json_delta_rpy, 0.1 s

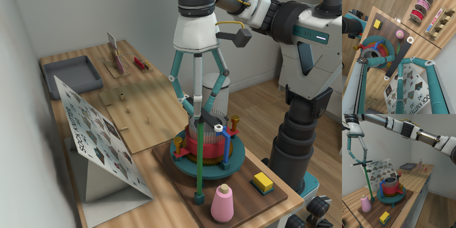R 590 94 328, -3 1 -100, 100 -8 -3, 12, tips 0 -18 198, 5 8 196, -5 8 196. Base. Camera 863 452 648, -41 -70 -58, -85 53 -5

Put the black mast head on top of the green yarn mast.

{"arm": {"position": {"x": 0.2, "y": 0.0, "z": -1.1}, "grip": 0.00}}
